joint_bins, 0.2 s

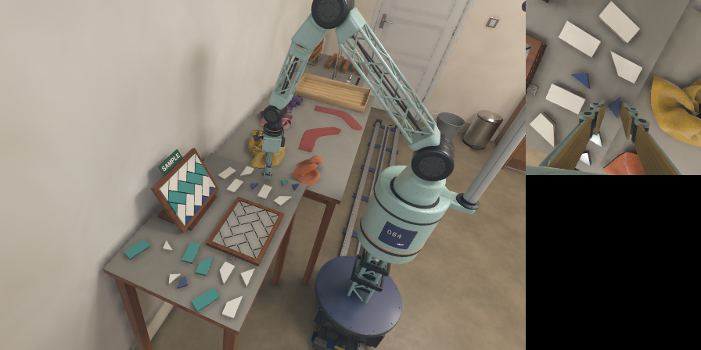R joints 93 46 122 0 13 -22, -2 -642 31, 0 0 -100, -94 -34 0, 37. Torso joints 227. Base. Camera 1214 -274 1084, -73 -23 -65, -38 92 10

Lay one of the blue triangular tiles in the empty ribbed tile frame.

128 128 128 128 128 128 34 128 128 128 128
